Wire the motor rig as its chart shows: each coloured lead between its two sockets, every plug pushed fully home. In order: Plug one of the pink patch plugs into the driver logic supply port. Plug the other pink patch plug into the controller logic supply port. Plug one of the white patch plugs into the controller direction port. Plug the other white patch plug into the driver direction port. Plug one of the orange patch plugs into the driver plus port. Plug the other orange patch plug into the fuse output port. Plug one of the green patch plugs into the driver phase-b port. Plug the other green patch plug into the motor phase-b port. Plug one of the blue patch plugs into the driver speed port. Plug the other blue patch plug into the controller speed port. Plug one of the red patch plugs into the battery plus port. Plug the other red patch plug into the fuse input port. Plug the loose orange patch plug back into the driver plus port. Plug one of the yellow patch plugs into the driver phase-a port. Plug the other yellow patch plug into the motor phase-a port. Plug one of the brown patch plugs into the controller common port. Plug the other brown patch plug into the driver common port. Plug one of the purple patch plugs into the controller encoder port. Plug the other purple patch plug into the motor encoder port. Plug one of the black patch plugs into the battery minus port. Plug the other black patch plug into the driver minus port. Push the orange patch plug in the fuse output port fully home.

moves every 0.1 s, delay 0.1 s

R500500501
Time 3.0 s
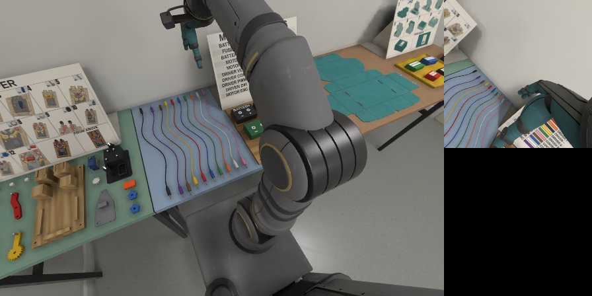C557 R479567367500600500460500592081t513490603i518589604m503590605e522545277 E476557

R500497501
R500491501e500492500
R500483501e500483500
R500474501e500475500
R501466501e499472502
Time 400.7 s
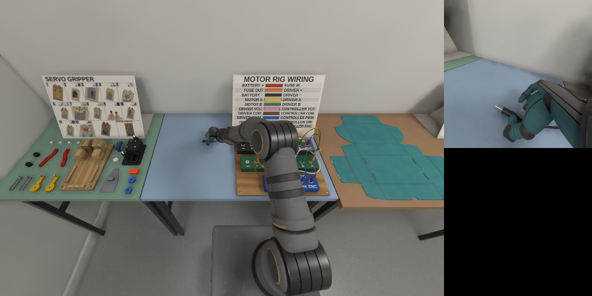C552 R483668398442582501503501600019t514518590i514561591m506537562e532576319 E500552

hold
hold
hold
R496506498500497503500
R492512497500495506500
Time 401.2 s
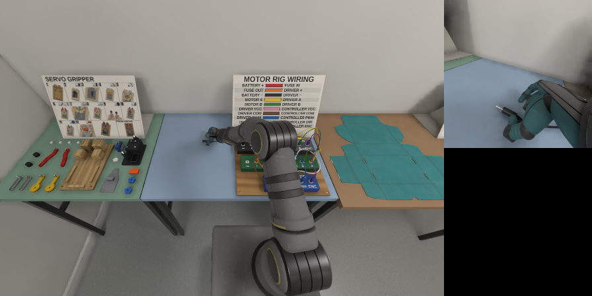C552 R483668398442582501503500600019t514518590i514561591m506537562e532577319 E500552

R492515497500495506500
R495512499
hold
R500503500
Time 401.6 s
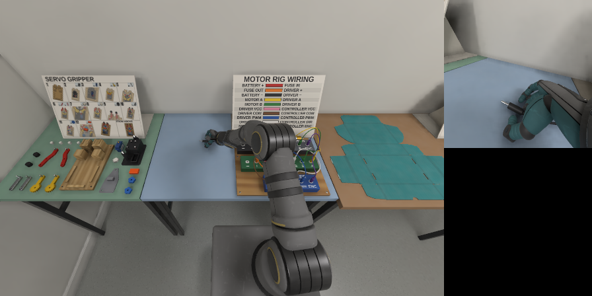C552 R480672397438578498498500600019t514518590i514561591m506537562e533580321 E500552

hold
hold
Rt500502500i500497500
Rt500505500i500495500
hold
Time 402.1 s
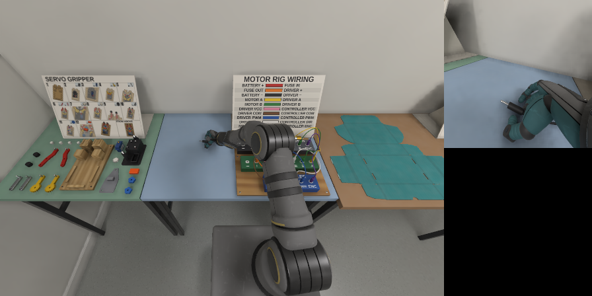C552 R480672397438578498498500600017t514518590i514560591m506537562e533581321 E500552

Ri501495500
Ri501495500
R501500500t501502500i501495500
Ri500495500
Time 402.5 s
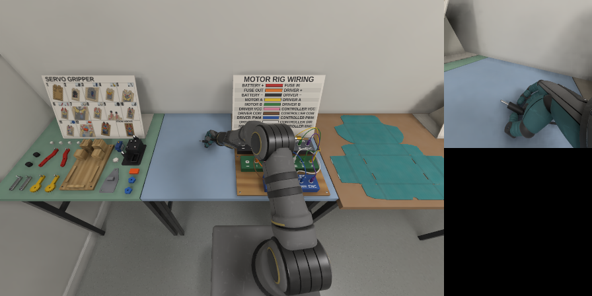C552 R480672397438578498498500600010t514523590i515554591m506537562e533581321 E500552

Rt500503500i500495500
Rt500503500i500495500
Rt500504500i501495500
Ri501495500
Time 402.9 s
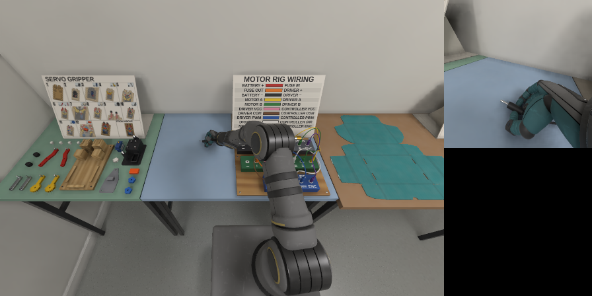C552 R480672397438578498498500600005t515525590i515548592m506537562e533581321 E500552

Rt500500499i500499499
Rt500503498i500496497m500500498
Rt500507496i501493495m500500497
R500499500t501506498i501495497
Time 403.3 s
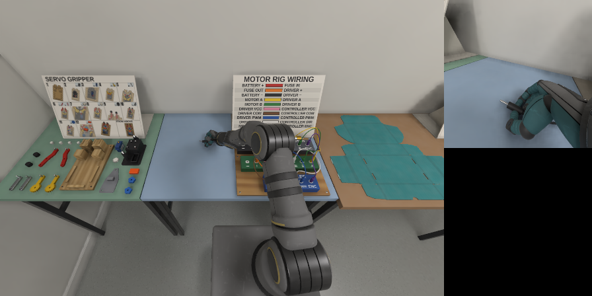C552 R480672397438578498498501600004t515526590i515547592m506537562e533581321 E500552

R500495500t501504499i501497499m500500497
R501490500m500500497
R501482500
R501477500i500496498m500500497
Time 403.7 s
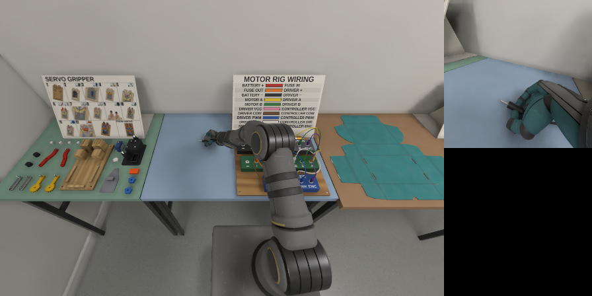C552 R480671397438578498498500600003t515527590i516547592m506537558e533580321 E500552

R501480500
hold
Rm500500498
hold
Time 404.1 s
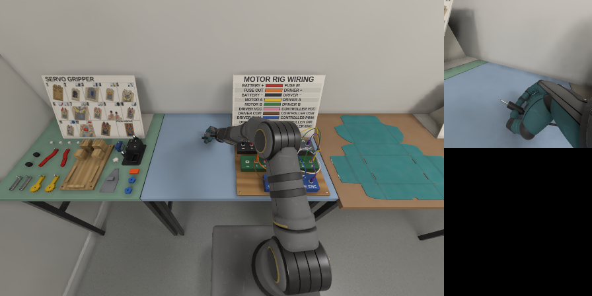C552 R480666397438578498498500600003t515527590i516547592m506537555e535577319 E500552

hold
R500486500t500505498i501495498
R500470500501500499500t501508497i502493496
R501448499505500493500i502492495m500501499e507468480
